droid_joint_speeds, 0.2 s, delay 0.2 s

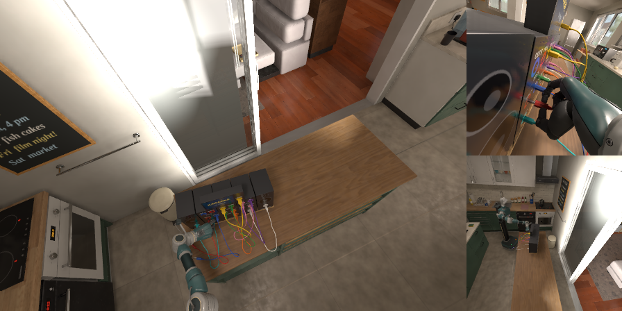R joints 98 18 -118 66 -131 81 -46, 762 -178 982, 46 -11 -88, 32 -91 28, 2, tips 19 34 106, 23 57 108, 6 45 63, -10 43 56, -22 42 51. Torso joints 685. Base. Camera 484 -515 2213, 51 17 -84, 9 -99 -14

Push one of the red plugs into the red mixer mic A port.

[-0.01, 0.08, -0.02, 0.16, -0.18, -0.06, 0.29, 1.00, 0.003, 0.017, -0.015, 0.005, -0.015, -0.015, 0.000, 0.000, 0.000, 0.000, 0.000, 0.000, 0.000, 0.000, 0.000, 0.000, 0.000, 0.000, 0.00]
